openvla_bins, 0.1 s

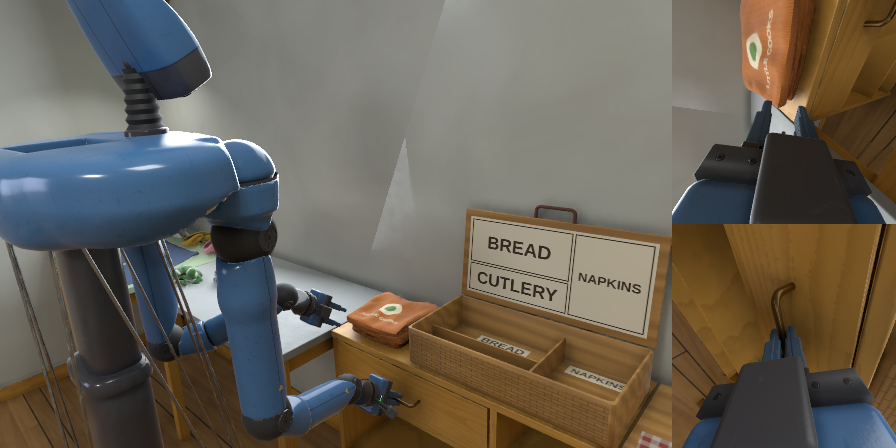R 168 494 1357, 63 36 69, 35 -92 16, 10. L 6 275 1433, 65 36 67, -37 92 -14, 35. Base. Camera 1547, -7 -96 -27

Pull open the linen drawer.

126 129 126 128 128 128 1 128 128 128 128 128 128 94 128 128 128
